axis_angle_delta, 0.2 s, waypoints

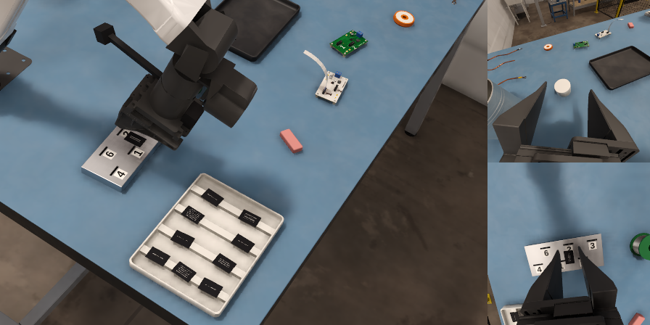R 320 -258 59, -32 3 -95, -6 100 6, 33. L 280 335 107, 85 -29 -45, -44 -85 -29, 75. Camera 743 -930 919, -20 61 -76, 87 47 15

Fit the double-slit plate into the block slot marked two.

right position: 0.4 -0.1 0.1; rotation: -0.06 -0.99 -0.11 7.4
